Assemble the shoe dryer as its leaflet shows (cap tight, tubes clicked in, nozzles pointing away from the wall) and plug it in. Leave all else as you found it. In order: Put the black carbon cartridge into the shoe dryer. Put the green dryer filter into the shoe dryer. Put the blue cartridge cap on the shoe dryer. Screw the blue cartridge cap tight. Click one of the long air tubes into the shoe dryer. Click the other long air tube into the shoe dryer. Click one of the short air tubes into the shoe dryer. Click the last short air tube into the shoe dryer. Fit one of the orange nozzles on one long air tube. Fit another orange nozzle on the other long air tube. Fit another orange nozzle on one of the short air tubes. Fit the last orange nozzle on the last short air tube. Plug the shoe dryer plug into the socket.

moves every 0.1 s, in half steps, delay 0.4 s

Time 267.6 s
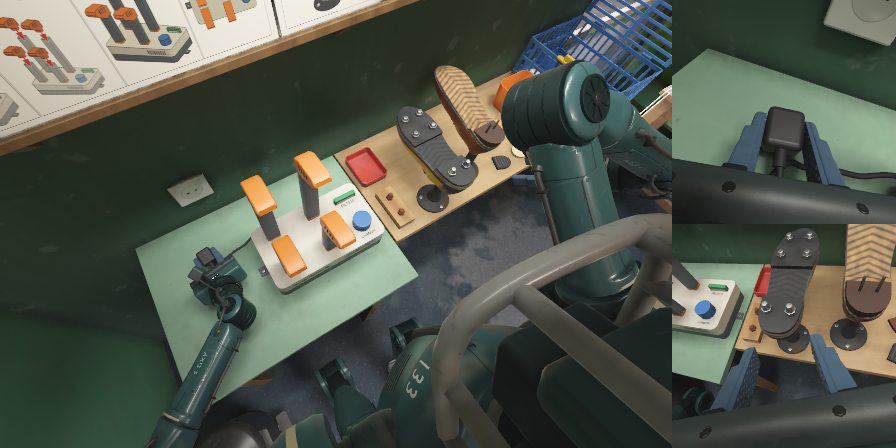C564 R597636347438564546560500580052e563569319 L421694316443546568576500565036e433657208

L498508500480500482500
L498508500480500484500
L498506498480500484500
L498506498478500484500
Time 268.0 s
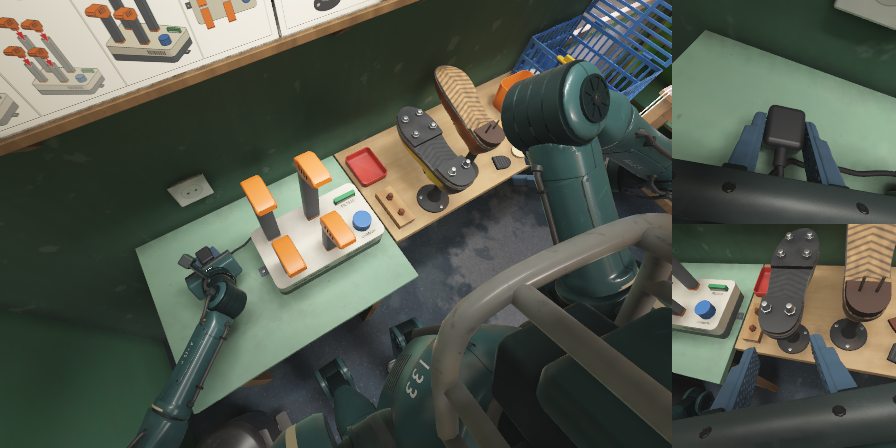C564 R597636347438564546560500580052e563569319 L421695316451564559577500564036e429653212

L500508500478500484500
L500508500480500484500
L500506498480500482500
L500506498480500482500
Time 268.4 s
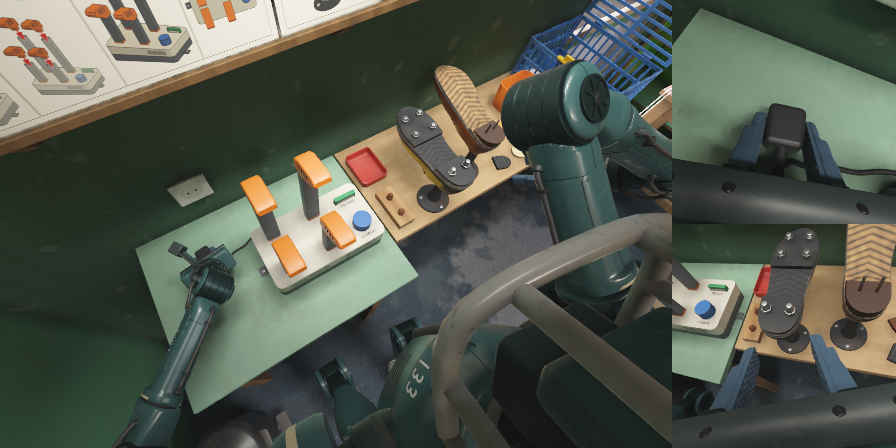C564 R597636347438564546560500580052e563569319 L421695315459577549577500564036e428650216

L500506498480500484500
L500506498480500484500
L500506498480500484500
L500506498480500484500
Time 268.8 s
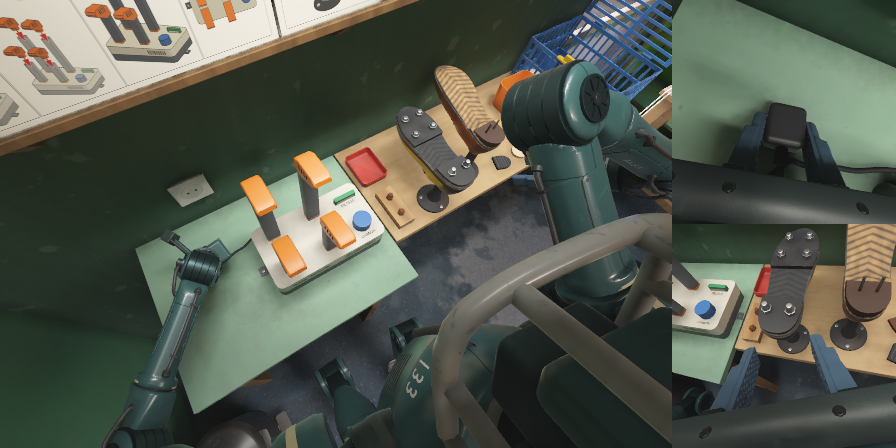C564 R597636347438564546560500580052e563569319 L421696315469587538576500564036e428649221

L500506498480500484500
L500506498482500484500
L500504498489500491500
hold
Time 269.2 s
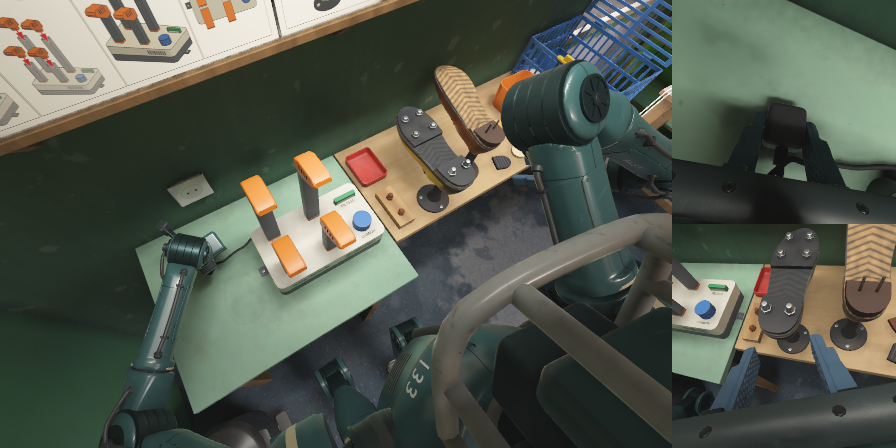C564 R597636347438564546560500580052e563569319 L421697315480595524576500564036e428648227

hold
L500478500504500502507
L502460502511500505500
L507460505528502513500
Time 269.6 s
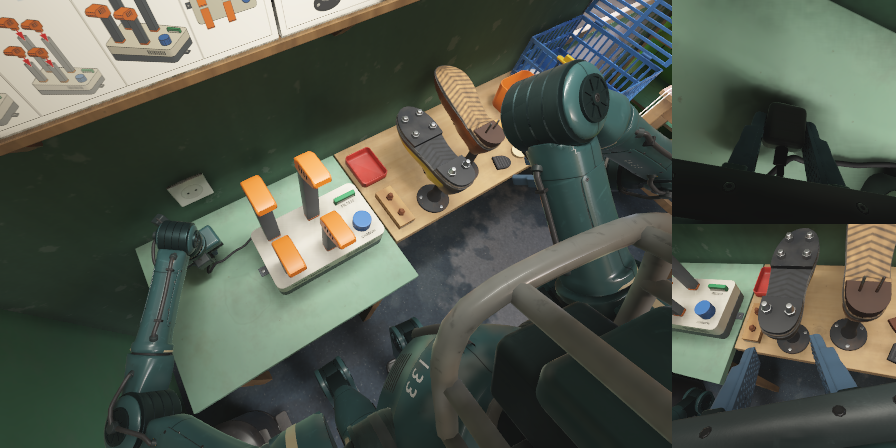C564 R597636347438564546560500580052e563569319 L421697315488598514576500564036e429647233

L513474505542504519500
L517478504551506520500
L519480504553508522500
L521480504553512522500
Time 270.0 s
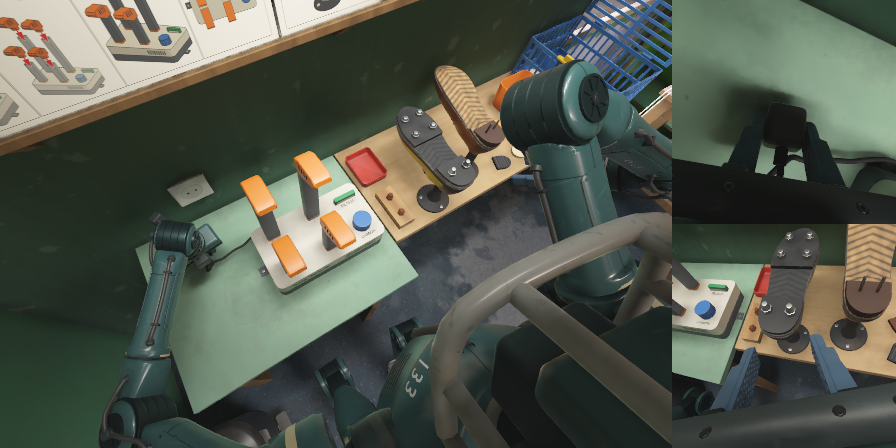C564 R597636347438564546560500580052e563569319 L422692315485597520577498564036e428646232

L523480503551516520500
L526480501549522521500
L528480499549528521500
L530480499546532519500
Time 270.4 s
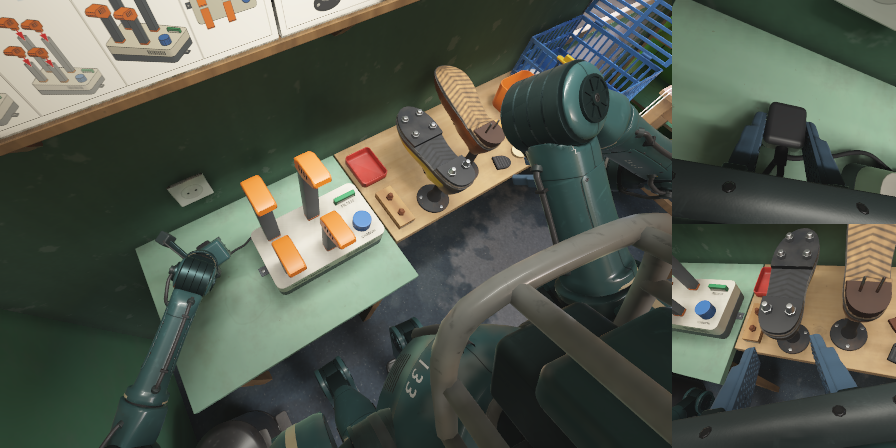C564 R597636347438564546560500580052e563569319 L425688316472579555581488558036e426647216

L534482496544536517500
L536482496540542516500
L538484494536546514500
L537486492532548512500
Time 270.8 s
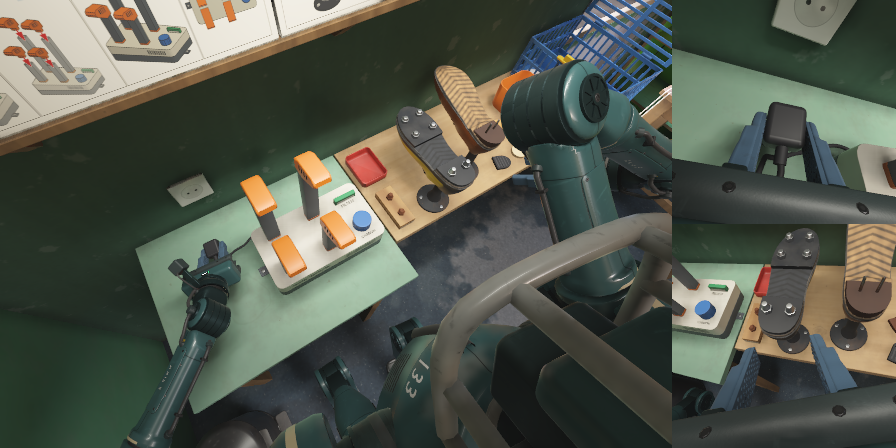C564 R597636347438564546560500580052e563569319 L432683317477545586593483533036e429647198

L539488489527550511500
L539486489523554509500
L539486487519556506500
L539486487515556504500
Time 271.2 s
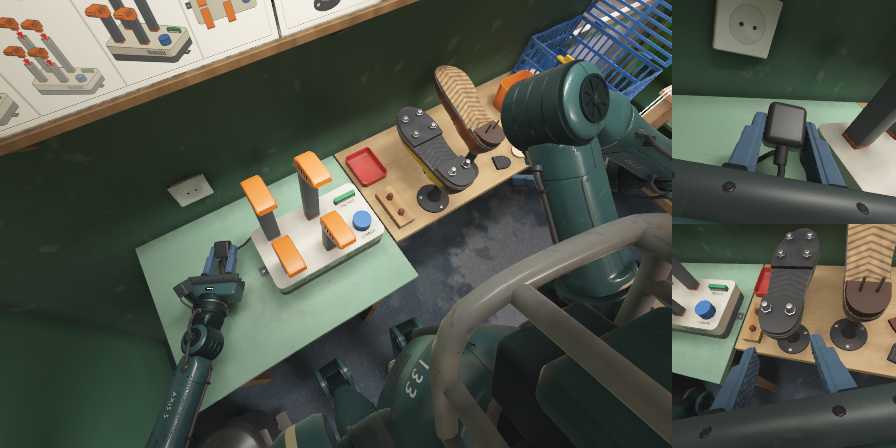C564 R597636347438564546560500580052e563569319 L440679316505517598599489496036e435655189

L539490485512558503500
L538490483508558501500
L536492484502558500500
L533496486500552500500
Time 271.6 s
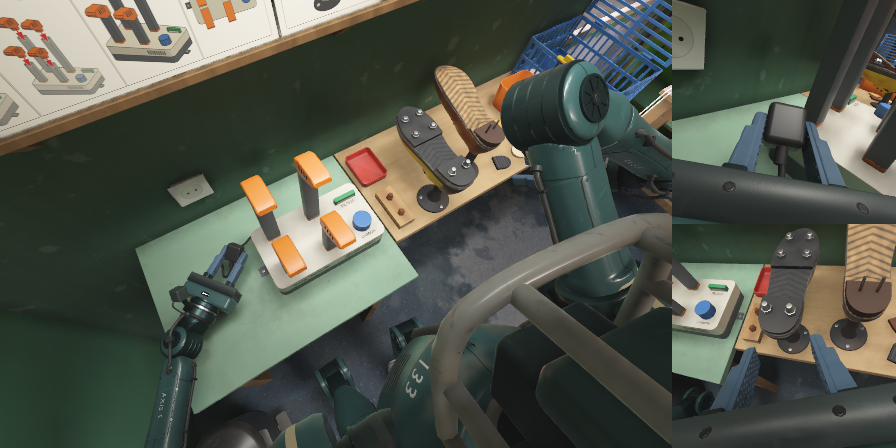C564 R597636347438564546560500580052e563569319 L447676314539505592592496461036e437658191

L527500489500544500500
L524510495500528500500
L518518502500514500500
L510514503
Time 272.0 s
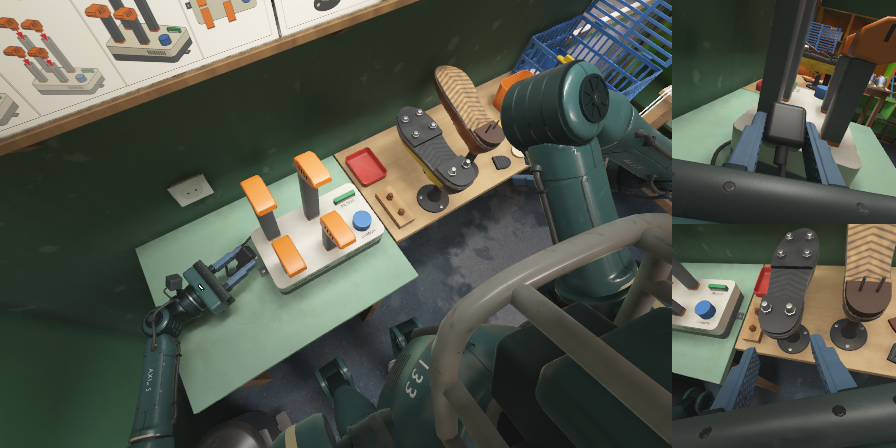C564 R597636347439564546560500580052e563569319 L455674310577501564564499423036e433658206

hold
hold
L504502502502502500500
L508506503502502502500
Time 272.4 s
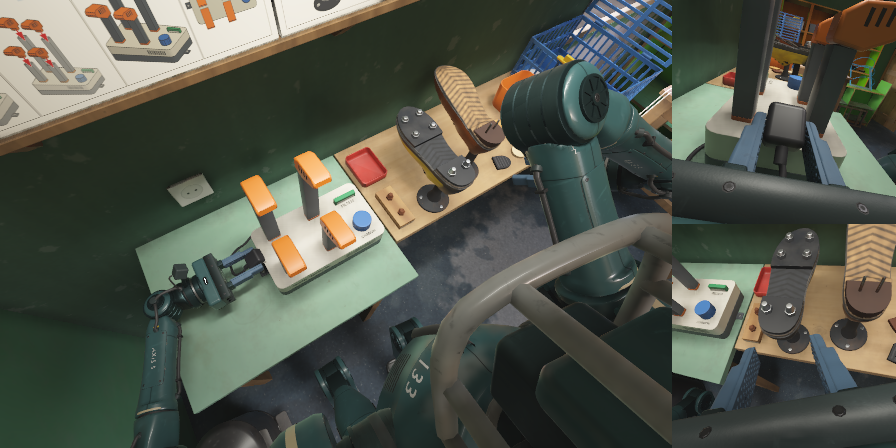C564 R597636347438564546560500580052e563569319 L458677310585501553553499415036e434660212

L504508502500500502500
L498508498498500504500
L496508498498500504500
L496512498496500504500
L496516496495500507500
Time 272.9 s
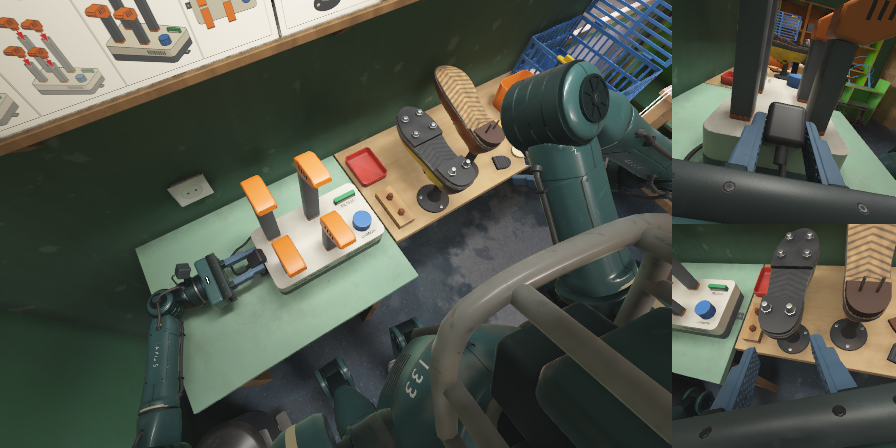C564 R597636347438564546560500580052e563569319 L459678310585501553553500415036e435661213

L496518496495500509500
L496518496493500509500
L496520496491500511500
L496520498491500513500
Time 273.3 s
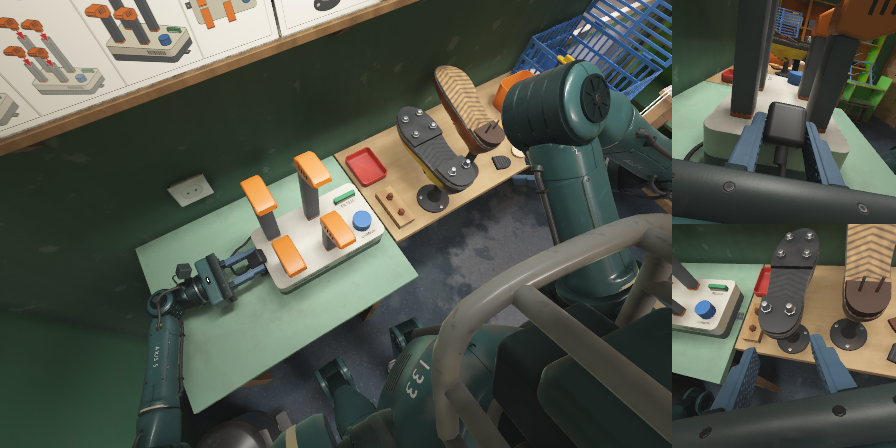C564 R597636347438564546560500580052e563569319 L459679310585503553553500415036e434660213

L498514498493500513500
L498516498492500515500
L498518498490500515500
L498518498488502517500
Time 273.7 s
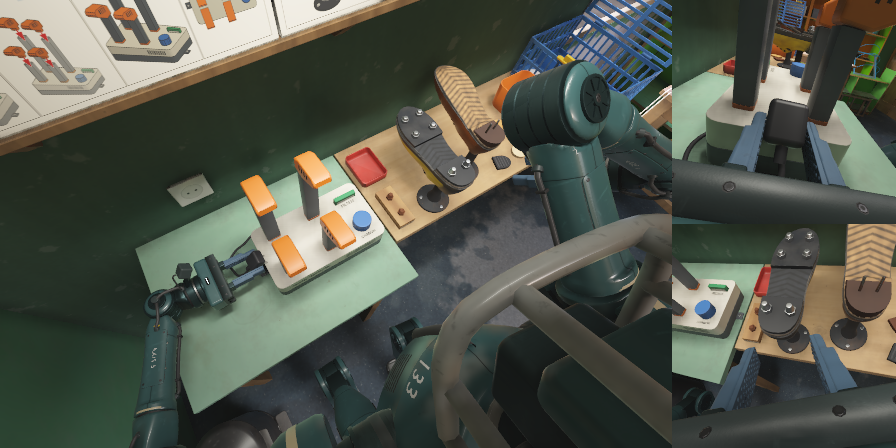C564 R597636347438564546560500580052e563569319 L458681310584510553553500415036e433658212

L500514498488500519500
L498514498491500513500
hold
L500510498
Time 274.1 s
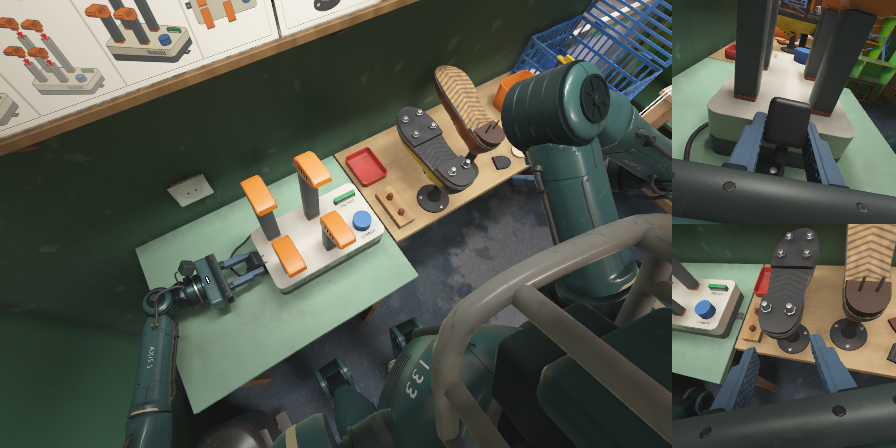C564 R597636347438564546560500580052e563569319 L458682310583519552553501415036e432656211

hold
L500508498498500504490
hold
L498504498498500502500
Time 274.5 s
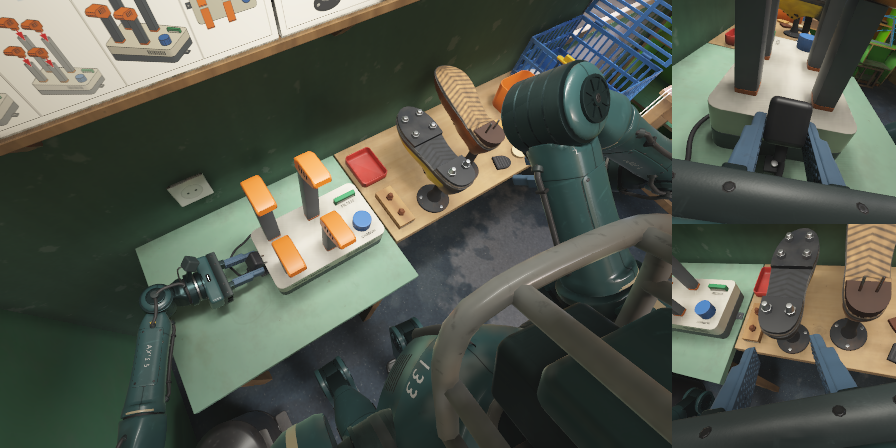C564 R597636347438564546560500580052e563569319 L458683310582527551553500415036e430654211

L485484492500498500500
L471456489504494500500e485470478
L464420504508480501500
L464402522510464503500
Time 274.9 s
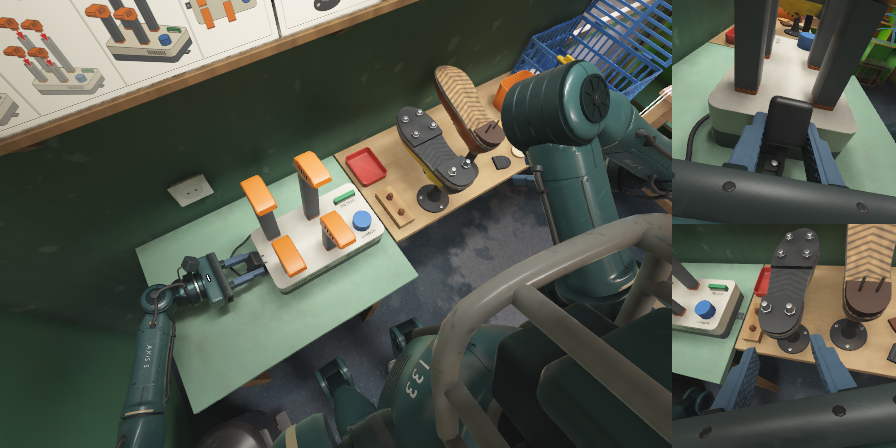C564 R597636347438564546560500580052e563569319 L458683310581528551553501415036e430654211

L464404534515452504500
L462418539519446504500
L462440539520444500500
L464460536522444497500
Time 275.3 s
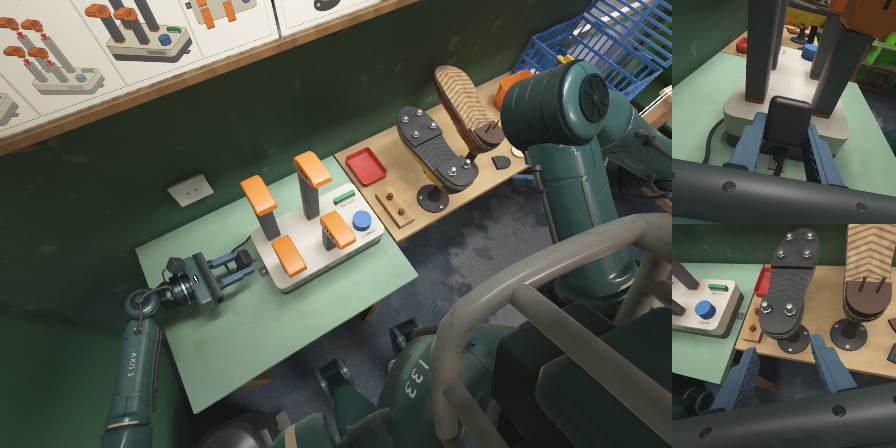C564 R597636347438564546560500580052e563569319 L451671310575527561562504422035e427645203

L464476534522444497500
L461486533522446497500
L463494530524446495500
L465504528525446493500
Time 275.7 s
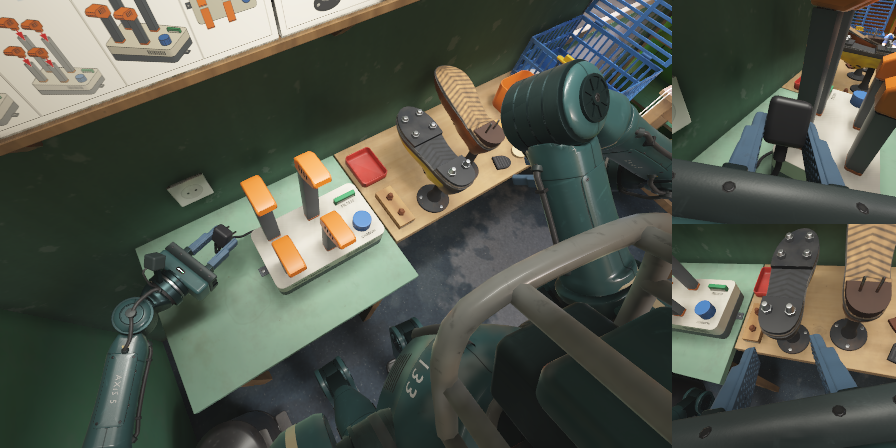C564 R597636347438564546560500580052e563569319 L444655318544518588588513454035e426641195

L465520526525446493500
L465534526525446493500
L467552524525446493500e604630550
L467566524523448493500e618614563
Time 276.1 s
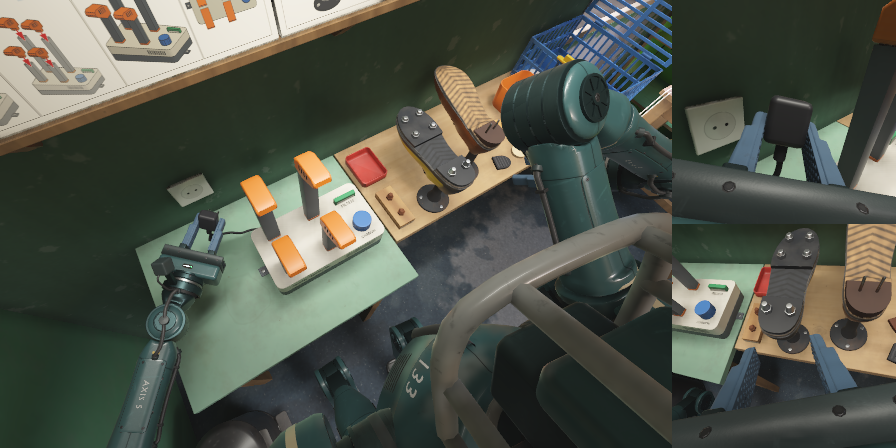C564 R597636347438564546560500580052e563569319 L437653324510504599598515489035e429646195

L468560534519458494500e601580573
L469544542513472494500
L473522543508486497500
L478506537
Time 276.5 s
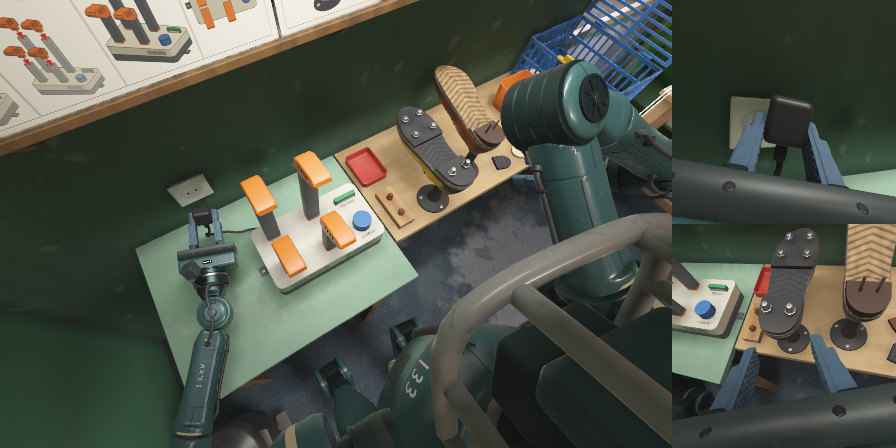C564 R597636347439564546560500580052e563569319 L429660329470486594594508532035e445671204

L486500522
hold
hold
L500498500500500502500
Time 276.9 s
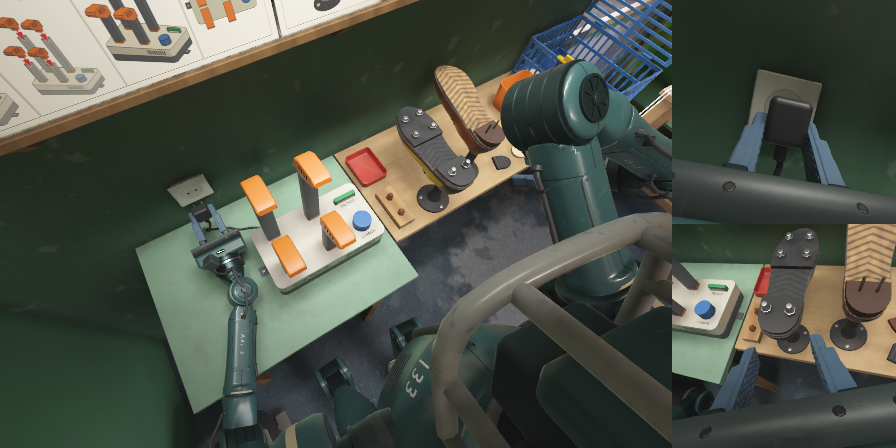C564 R597636347439564546560500580052e563569319 L421670338448477582585499553036e459682221

hold
hold
hold
L498500502
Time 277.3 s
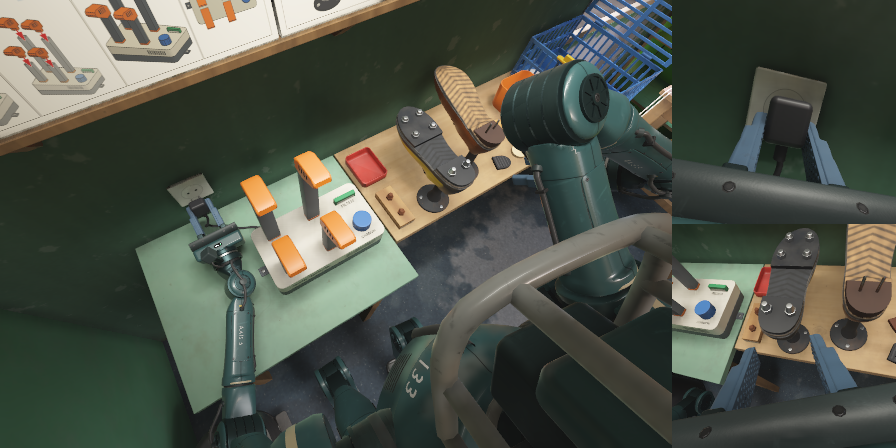C564 R597636347438564546560500580052e563569319 L420670340448477582585499553036e459682221

L495500507
L495498509
L495498509
L497500506498498500500
L497500506
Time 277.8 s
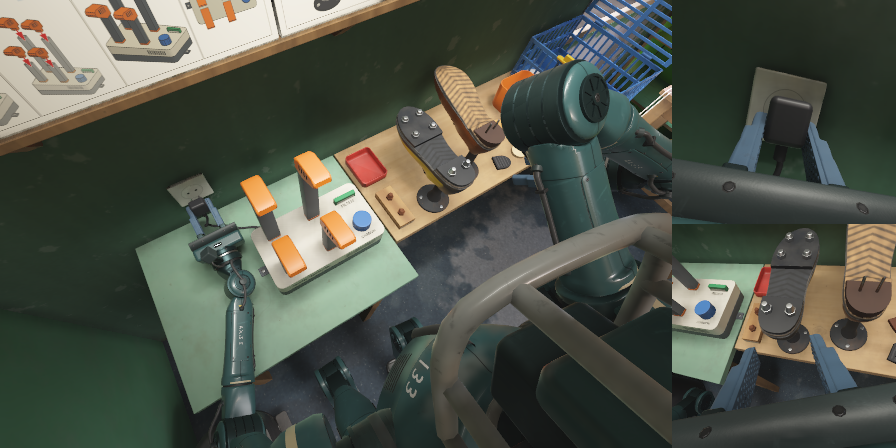C564 R597636347438564546560500580052e563569319 L419670340448477582585500553036e459681222

L495498509
L495498509
L495498507
L497500506
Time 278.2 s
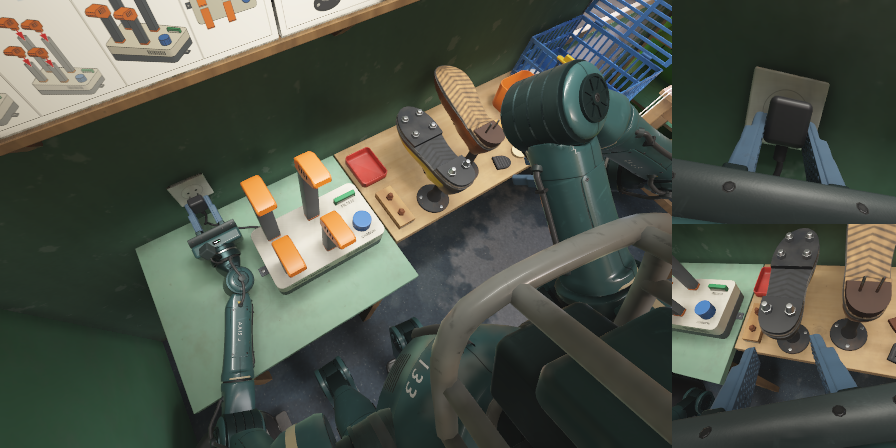C564 R597636347438564546560500580052e563569319 L418670342448478582584500554036e459681223

L497500506
L495500507
L495500509
L495500509
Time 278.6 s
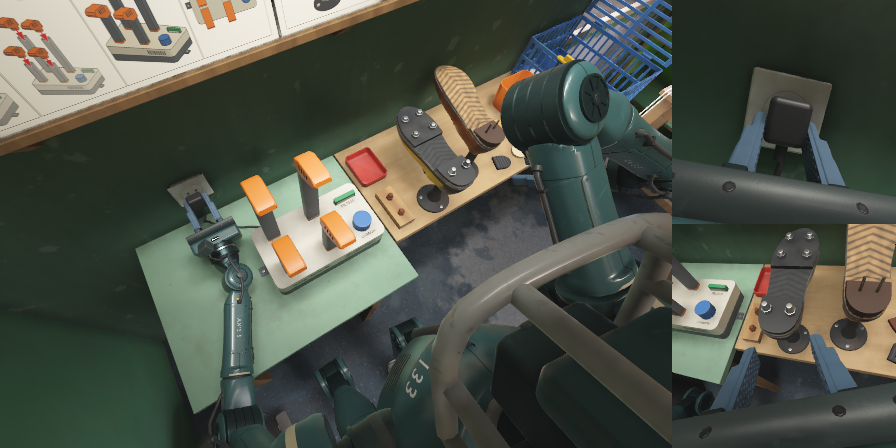C564 R597636347438564546560500580052e563569319 L417670343448478582584501554036e458681226

L500500500
hold
hold
hold
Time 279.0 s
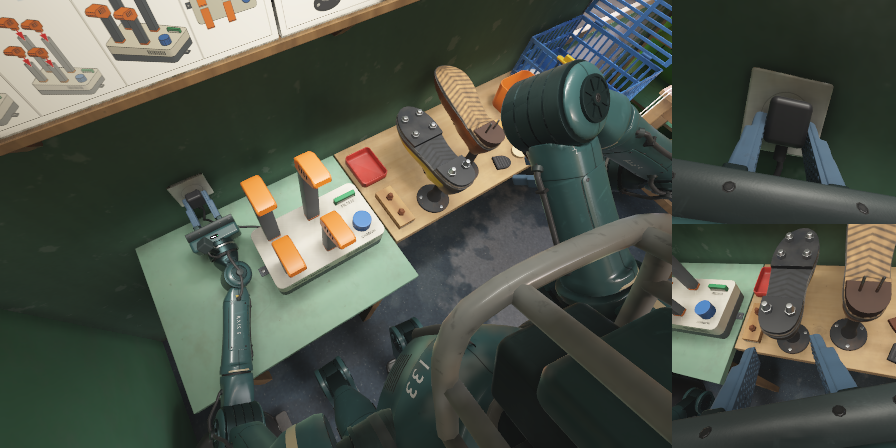C564 R597636347438564546560500580052e563569319 L417670345448477582584500554036e458680227

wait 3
L498500502
L496498504
L495498507
L493498511
L491498513
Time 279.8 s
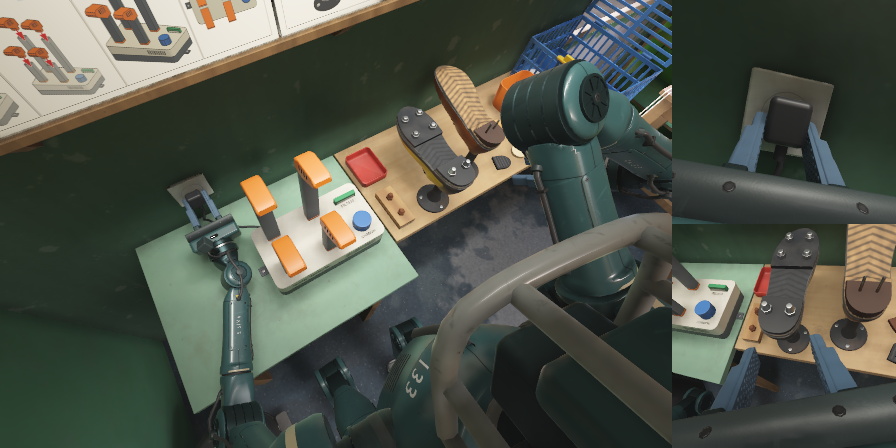C564 R597636347438564546560500580052e563569319 L417670345448478582584500554036e458680227

L489498513
hold
hold
L496498502
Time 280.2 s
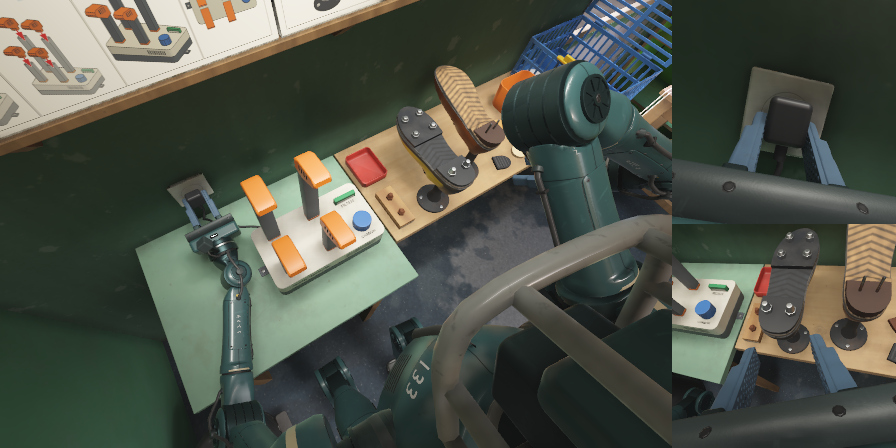C564 R597636347438564546560500580052e563569319 L416670345447477582584500554036e458680228

L500500498500500500510
L502500498500500500509
hold
hold
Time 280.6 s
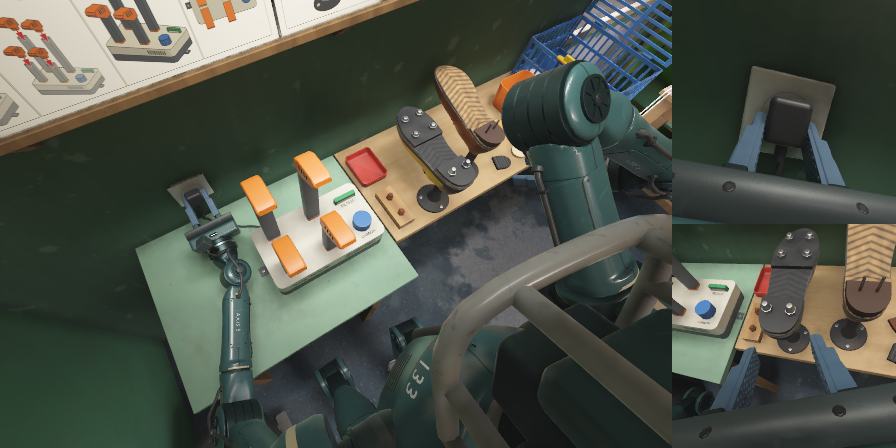C564 R597636347438564546560500580052e563569319 L416670346448477582584500554036e458680228

L500500498498500500500
L500498496489498495500
L501492492483498488500
L505486491480502486500
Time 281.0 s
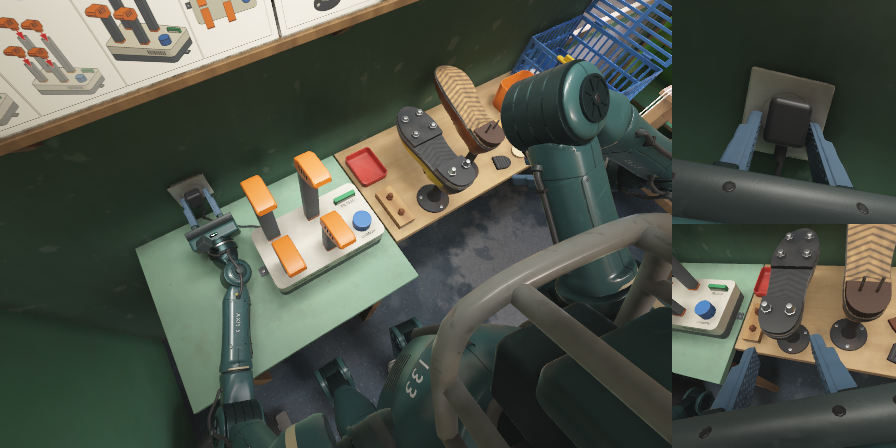C564 R597636347438564546560500580052e563569319 L416670345447477582584500554045e458680228

L505486489474502485500
L503494492476500487500
hold
L502502500
